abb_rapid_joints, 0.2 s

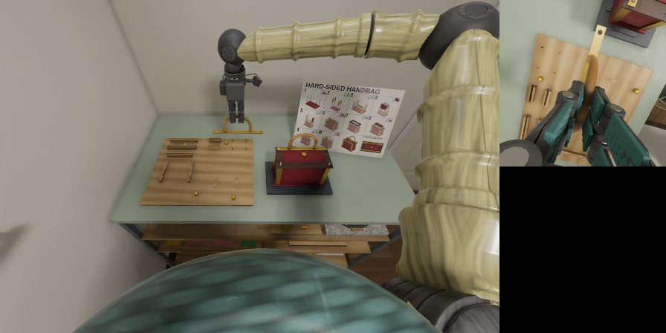R joints 110 35 72 104 104 80 -15, 728 -72 268, 1 1 -100, -98 17 -1, 11. Torso joints 705. Base. Head -10 51. Camera 125 -13 727, 62 -11 -78, -17 -99 0
MoveAbsJ [109.8,34.7,71.9,103.7,104.1,79.6,-14.8], vmax, fine, tool0;
g_MoveTo 11.1;
Set_torso [704.7];
Set_base [0.0,0.0,0.0];
Set_head [-9.9,50.9];

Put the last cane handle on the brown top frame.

MoveAbsJ [112.6,40.8,72.7,108.9,105.5,82.5,-15.4], vmax, fine, tool0;
g_MoveTo 0.3;
Set_base [0.1,0.1,0.0];
